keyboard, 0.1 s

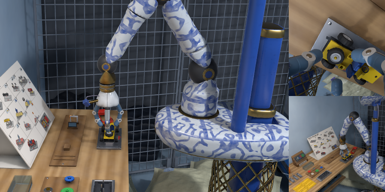R -110 678 1375, 2 100 2, -7 -2 100, 50, tips 0 -31 146, 27 16 147, -31 18 147. Base. Camera 765, 2 37 93, 100 -5 0

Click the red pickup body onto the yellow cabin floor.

> a3 r6 w14 q7 z29 thumb 0 -4 0 index 3 2 0 middle -3 2 0
